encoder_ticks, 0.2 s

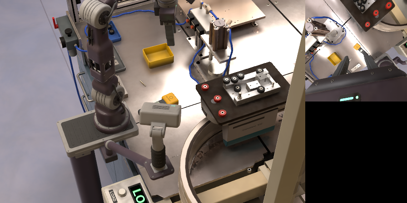R joints -34 -5 -8 96 -2 86 55, 367 64 350, 8 1 -100, -47 -88 -4, 51. Camera -138 -1146 1457, 22 64 -74, 93 -37 -4
1660,1988,1962,3135,2024,3021,2668,51

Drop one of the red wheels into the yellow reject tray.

1706,1983,1896,3215,1986,2905,2497,43
